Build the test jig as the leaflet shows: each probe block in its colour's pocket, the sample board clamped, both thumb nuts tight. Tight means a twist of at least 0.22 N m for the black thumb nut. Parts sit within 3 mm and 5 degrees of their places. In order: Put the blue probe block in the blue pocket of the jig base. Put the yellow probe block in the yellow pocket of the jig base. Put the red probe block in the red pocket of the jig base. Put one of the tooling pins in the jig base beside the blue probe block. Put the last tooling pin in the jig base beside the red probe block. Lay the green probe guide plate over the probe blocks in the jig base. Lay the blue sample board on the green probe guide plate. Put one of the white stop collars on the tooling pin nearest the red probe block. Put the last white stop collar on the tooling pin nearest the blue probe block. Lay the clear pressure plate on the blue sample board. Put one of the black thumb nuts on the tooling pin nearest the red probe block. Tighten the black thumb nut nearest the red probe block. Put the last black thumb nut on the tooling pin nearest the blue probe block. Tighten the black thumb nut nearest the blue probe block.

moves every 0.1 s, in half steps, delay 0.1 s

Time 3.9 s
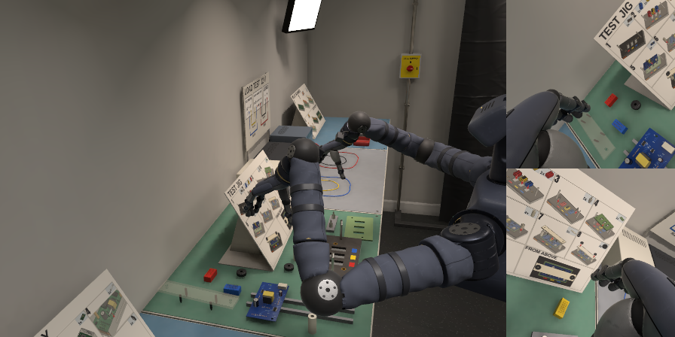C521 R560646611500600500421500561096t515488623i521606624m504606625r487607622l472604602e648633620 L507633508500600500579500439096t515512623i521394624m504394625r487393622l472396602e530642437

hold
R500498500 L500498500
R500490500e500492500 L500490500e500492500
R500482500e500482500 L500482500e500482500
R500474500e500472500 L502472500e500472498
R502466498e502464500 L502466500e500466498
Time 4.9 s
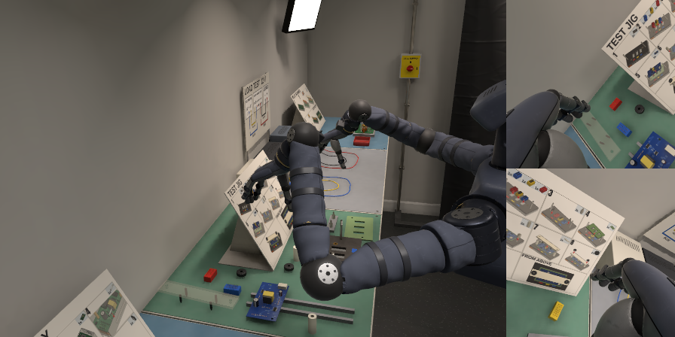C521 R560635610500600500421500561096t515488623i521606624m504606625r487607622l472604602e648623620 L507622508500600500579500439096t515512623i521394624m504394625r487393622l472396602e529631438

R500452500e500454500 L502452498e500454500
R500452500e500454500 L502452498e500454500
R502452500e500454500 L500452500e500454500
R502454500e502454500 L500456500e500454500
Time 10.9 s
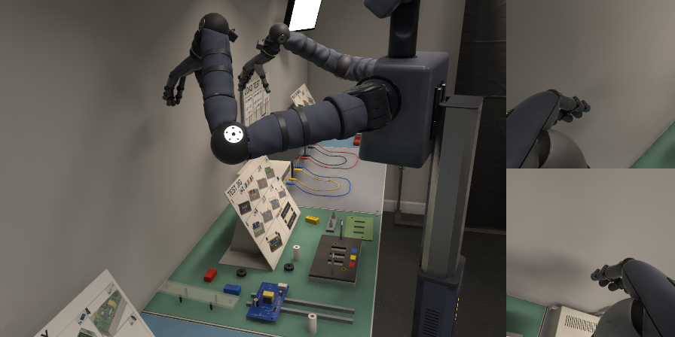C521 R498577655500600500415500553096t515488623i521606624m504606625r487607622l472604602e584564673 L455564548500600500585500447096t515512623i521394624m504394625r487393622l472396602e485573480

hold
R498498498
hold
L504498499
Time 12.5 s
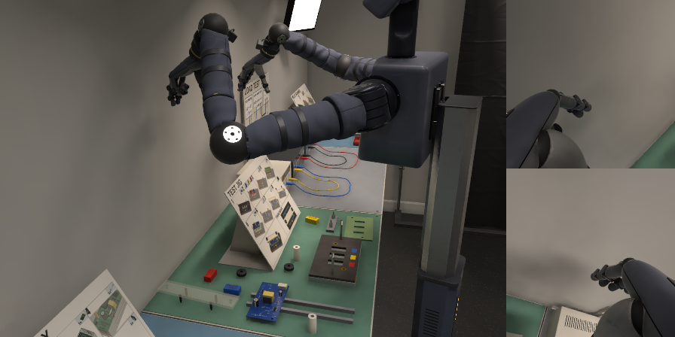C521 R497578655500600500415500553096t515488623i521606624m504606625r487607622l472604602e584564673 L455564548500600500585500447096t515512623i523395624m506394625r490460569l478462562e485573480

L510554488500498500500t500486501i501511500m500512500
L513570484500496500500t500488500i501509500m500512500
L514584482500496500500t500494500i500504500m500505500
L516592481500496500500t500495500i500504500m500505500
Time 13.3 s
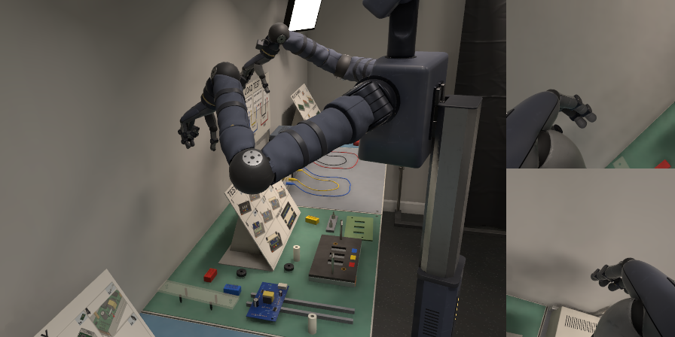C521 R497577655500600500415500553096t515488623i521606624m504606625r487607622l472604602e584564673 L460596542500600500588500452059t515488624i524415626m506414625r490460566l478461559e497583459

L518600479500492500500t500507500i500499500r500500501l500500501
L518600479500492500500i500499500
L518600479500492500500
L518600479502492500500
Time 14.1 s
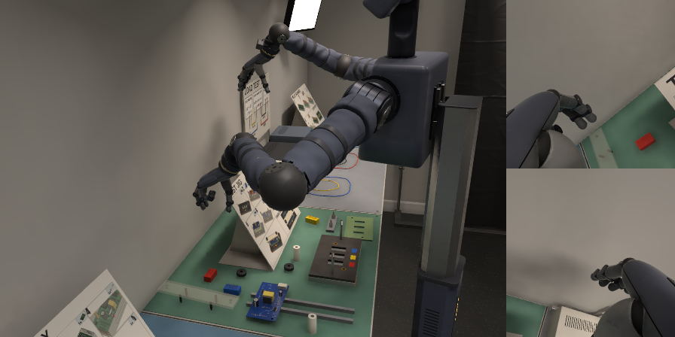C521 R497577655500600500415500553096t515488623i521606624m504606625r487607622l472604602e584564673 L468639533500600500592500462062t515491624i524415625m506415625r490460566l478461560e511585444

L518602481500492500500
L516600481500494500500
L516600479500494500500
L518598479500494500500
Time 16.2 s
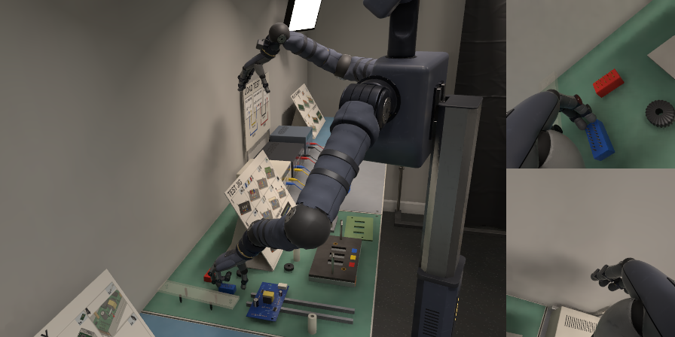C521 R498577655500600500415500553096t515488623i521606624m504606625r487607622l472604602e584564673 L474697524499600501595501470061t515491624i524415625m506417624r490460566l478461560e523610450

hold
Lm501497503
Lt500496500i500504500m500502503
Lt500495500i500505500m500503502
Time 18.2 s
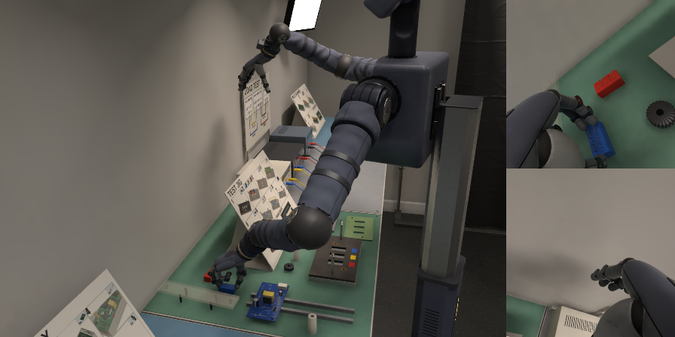C521 R498577655500600500415500553096t515488623i521606624m504606625r487607622l472604602e584564673 L474697525497600501595503470038t515471625i524419625m506418624r490460566l478461560e523611450

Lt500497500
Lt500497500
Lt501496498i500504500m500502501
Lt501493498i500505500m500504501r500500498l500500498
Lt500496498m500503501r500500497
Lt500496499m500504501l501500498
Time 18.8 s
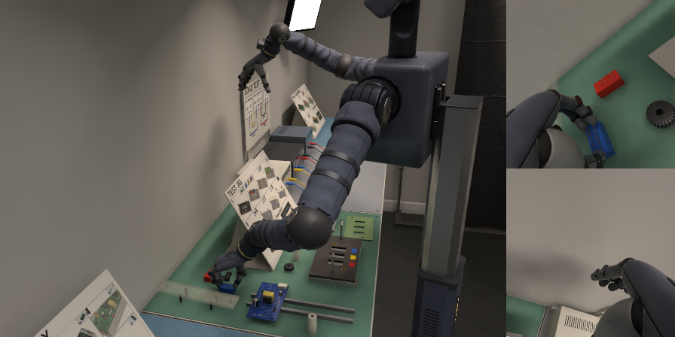C521 R498577655500600500415500553096t515488623i521606624m504606625r487607622l472604602e584564673 L474697525497600501595503470033t516466624i524419625m506419624r490460566l478461559e523611450

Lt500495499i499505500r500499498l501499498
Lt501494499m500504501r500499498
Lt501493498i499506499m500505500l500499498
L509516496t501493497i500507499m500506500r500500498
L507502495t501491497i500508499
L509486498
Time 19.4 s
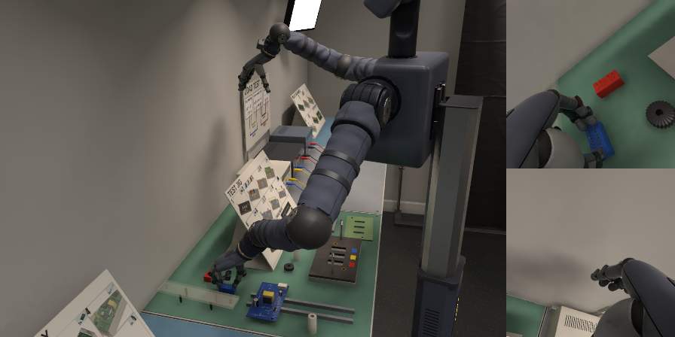C521 R498577655500600500415500553096t515488623i521606624m504606625r487607622l472604602e584564673 L474697525498600501595502470031t515465623i524419625m506420624r490459562l479460555e523611450

L515466505t502489496i499508499m500505500l500500499
L528454513t502487495i499509499m500505499r499499499
L554460527t503486495i498510499
L578470541t503485495i498511499m500504500r500499499l500500499
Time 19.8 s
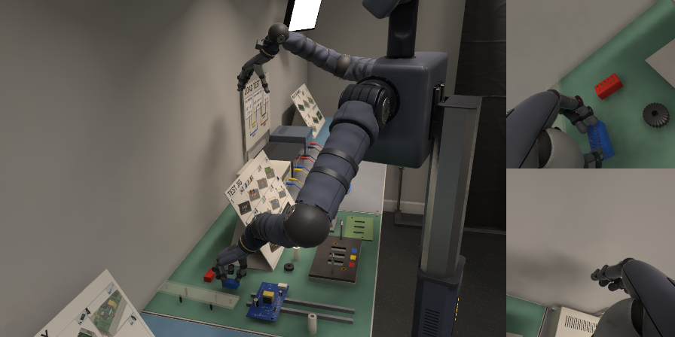C521 R497577655500600500415500553096t515488623i521606624m504606625r487607622l472604602e584564673 L478691525500600500596500470027t514464623i525420625m506424624r490459560l479460555e522608448

L591480548t504485495i498513499r500500499e520530512
L593484548t504484494i498514498m501503500e523538519
L593486548t504483493i498516497m501504499r500500499e528544524
L594486551t505481493i498517497r500499499l500499499
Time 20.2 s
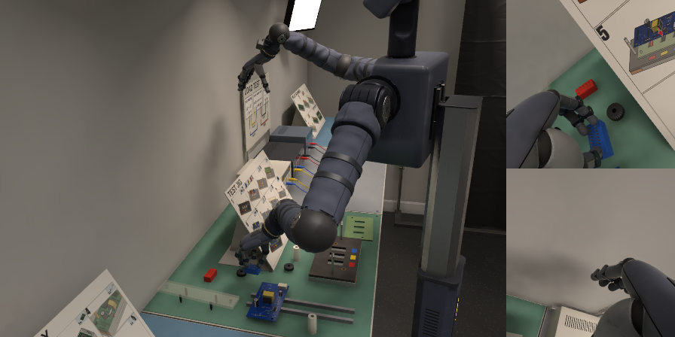C521 R497577655500600500415500553096t515488623i521606624m504606625r487607622l472604602e584564673 L496686535500600500596500471025t514463623i525420626m506426624r490458559l478460554e527613450

L594488551t505480492i497517497m500504499r500499498
L597490549t505478491i497518497m500504499
L595490549t506477490i497519497m500504499l501500499
L594488551500502500500t504477490i498518497m500507498e548550548
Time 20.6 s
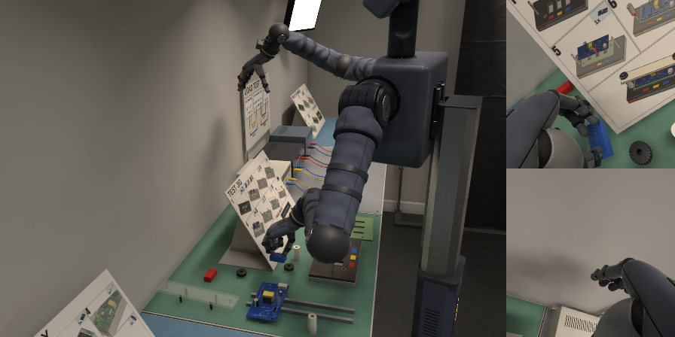C521 R497577655500600500415500553096t515488623i521606624m504606625r487607622l472604602e584564673 L516683545500600500596500470024t514463623i525420625m506428624r490458558l478459553e536625457

L594490551t504476489i498519497r500500499e547548552
L595492549e555546555
L595494549e560540556
L595496549e562534559
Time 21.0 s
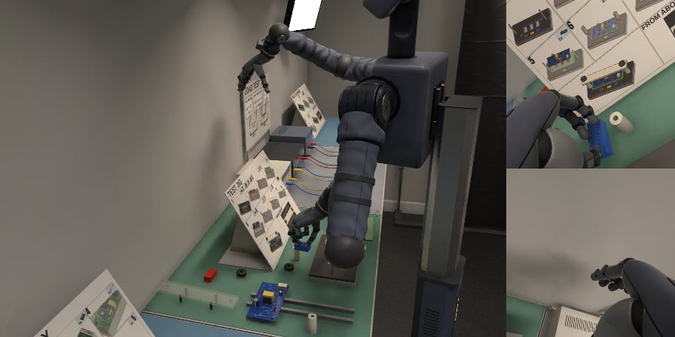C521 R497578655500600500415500553096t515488623i521606624m504606625r487607622l472604602e584564673 L537681556500600500595500470021t513462623i526419626m506433623r490458557l479459552e547635467

L595498549t505476489i496520497m500503499r500499499l500499499e562530559
L589504548e560524556
L569524536t505475488i497521496m500504499e545514541
L543542522
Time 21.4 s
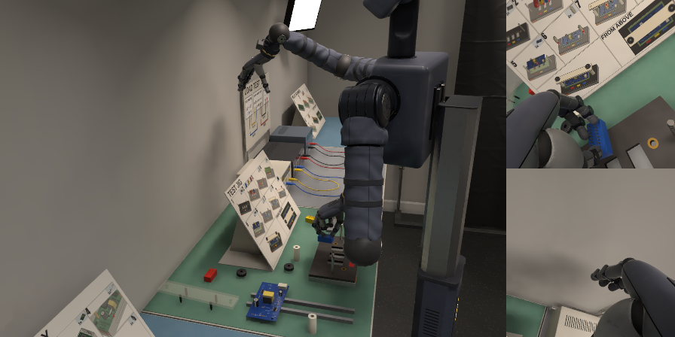C521 R497577655500600500415500553096t515488623i521606624m504606625r487607622l472604602e584564673 L557681566500600500595500470020t514461623i525419626m506433622r490457556l478458551e561642480

L519546510
L506540501
L500526498
hold
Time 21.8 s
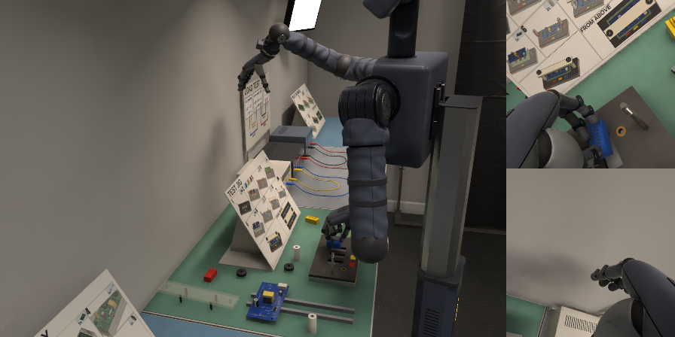C521 R497577655500600500415500553096t515488623i521606624m504606625r487607622l472604602e584564673 L563690569500600500595500470019t513461623i526419626m506435622r490457556l478458551e564643483

hold
hold
L498496500
L500490498
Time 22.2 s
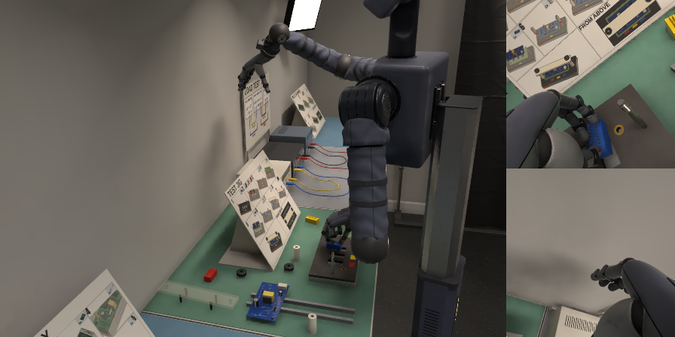C521 R497577655500600500415500553096t515488623i521606624m504606625r487607622l472604602e584564673 L563690569500600501595501470019t513461623i526419626m506435622r490457556l478458551e565642483

L507490497500490500500
L513494496500482500500
L517498497500478500500
L516498499500478500500
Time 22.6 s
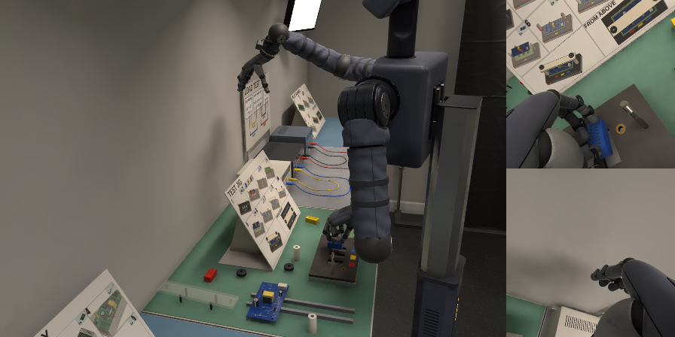C521 R497578655500600500415500553096t515488623i521606624m504606625r487607622l472604602e584564673 L564689568500600501597500476019t513461623i526419626m505435622r490457556l478458551e568643483

L510498500500486500500
L502500498e501502506
Le493502503
hold
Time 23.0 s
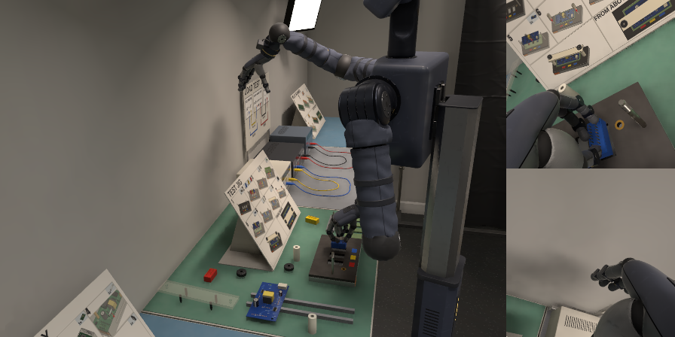C521 R497577655500600500415500553096t515488623i521606624m504606625r487607622l472604602e584564673 L566689568500600501599500486019t513461623i526419626m506435622r490457556l478458551e572643486

hold
L500504502498498500500
L500508502496496499500
L500510502
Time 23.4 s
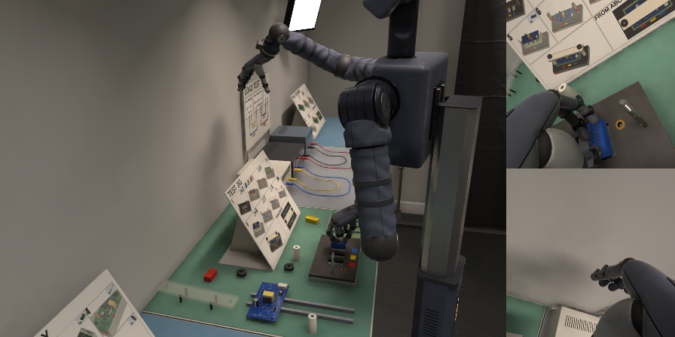C521 R497577655500600500415500553096t515488623i521606624m504606625r487607622l472604602e584564673 L566689568500600500599500487019t513461623i526419626m505435622r490457556l478458551e572643486

L500512500
L500514500
L500514498
L500510500
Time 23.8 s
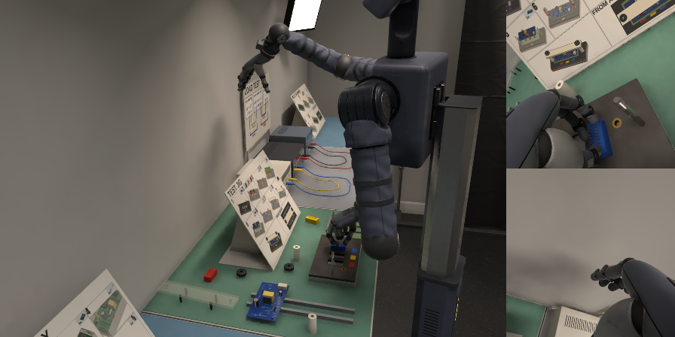C521 R497577655500600500415500553096t515488623i521606624m504606625r487607622l472604602e584564673 L566692568500600499599499488019t513461623i526419626m505435622r490457556l478458551e572643487

hold
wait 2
L500504500t505475489
Lt504487495i497516498m500497501r500501502l500501501
Lt502510501i497506500m501488503r500503504l501502505
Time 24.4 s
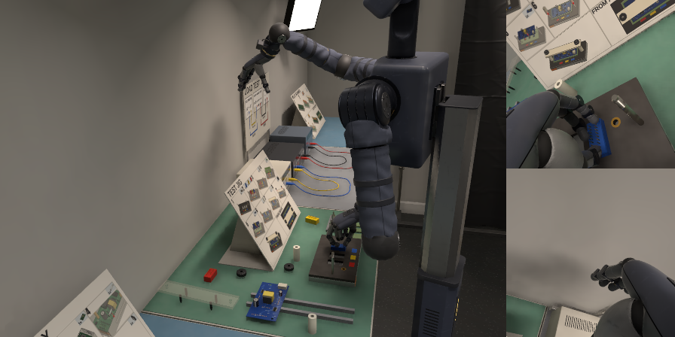C521 R497577655500600500415500553096t515488623i521606624m504606625r487607622l472604602e584564673 L566692568500600499599500488019t513461623i526419626m505435622r490457556l478458551e572643487

Lt502527502i498499500m501482504r500502508l501503506
Lt502530502i498497500m501483503r500501505l501502506
L500502498t500521500m501487501l500501504
Lt500507499i499497499m501488501r500500502
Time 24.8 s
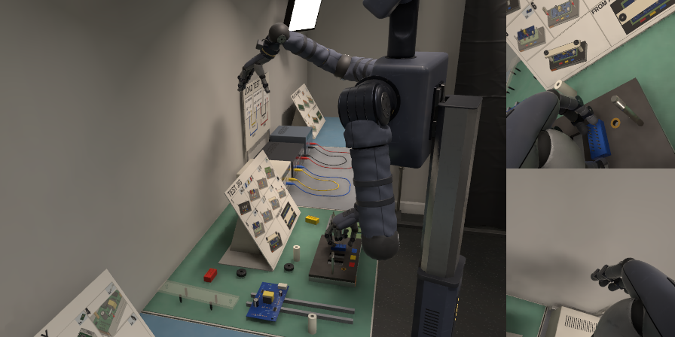C521 R497578655500600500415500553096t515488623i521606624m504606625r487607622l472604602e584564673 L566692569500600499599500488047t515483625i524418626m506423624r490459563l479461557e572643487

Lm500490501
Li499500500m500493501r500500502l500500501
Li500501500r500500502
Lm500498501
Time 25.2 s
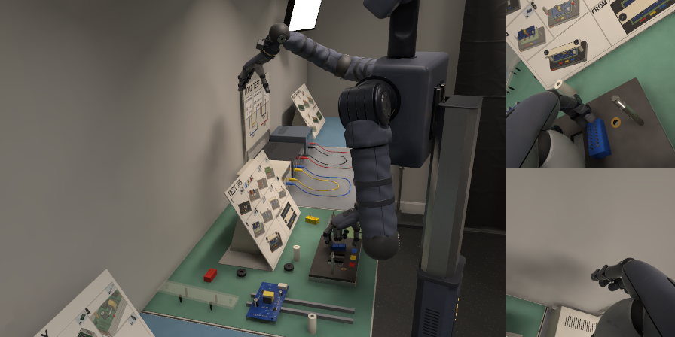C521 R497577655500600500415500553096t515488623i521606624m504606625r487607622l472604602e584564673 L566692568500600499599500488061t515490624i523415625m507413625r490459565l479461559e572643487

Lm500503500
L500490498t500502501i500498501
L502472498m500503500
L502450500500502500500t500501500i500499500
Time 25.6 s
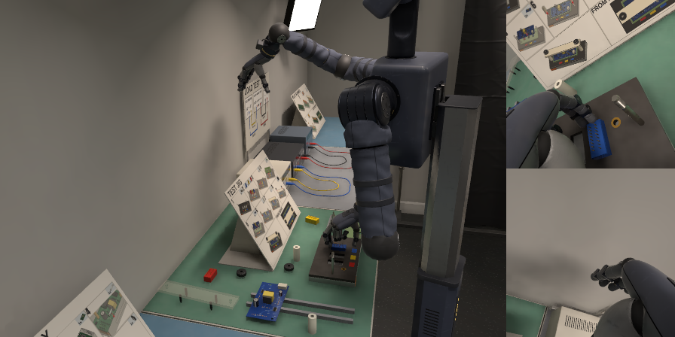C521 R497577655500600500415500553096t515488623i521606624m504606625r487607622l472604602e584564673 L566692568500600499599500488061t515490624i523415625m507413625r490460566l479461560e572643487

L500430500500506500500e495500503
L495424515500510500500e491504517
L485430544500514502500e489508545
L478446571500516500500e484512570
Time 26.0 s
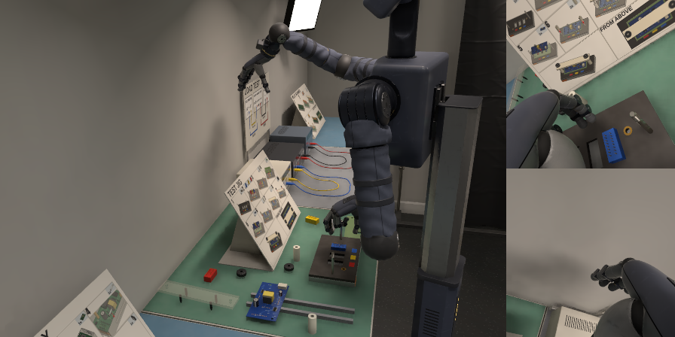C521 R497577655500600500415500553096t515488623i521606624m504606625r487607622l472604602e584564673 L566679569500600499599500484062t515491624i523415625m507414626r490460566l479461560e572643488

L473466590500518500500
L471482598500522500500
L471490600500522500500
L469496600502522500500e441496584
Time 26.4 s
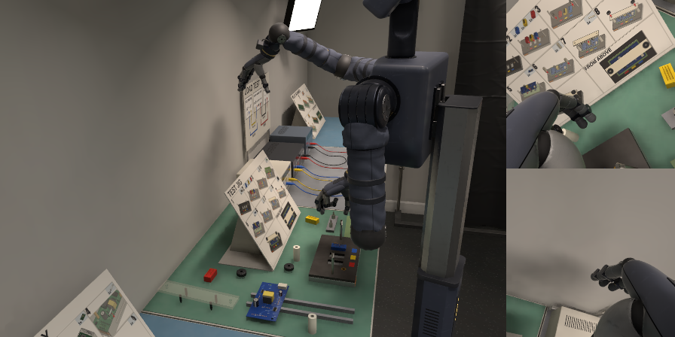C521 R497578655500600500415500553096t515488623i521606624m504606625r487607622l472604602e584564673 L560670587500600499595500470062t515491624i523415625m507414626r490460566l479461560e568645504

L469500600502522500500e408488588
L469502600502522498500e400476587
L469506600502522498500e405466584
L469516596502520498500e412458579
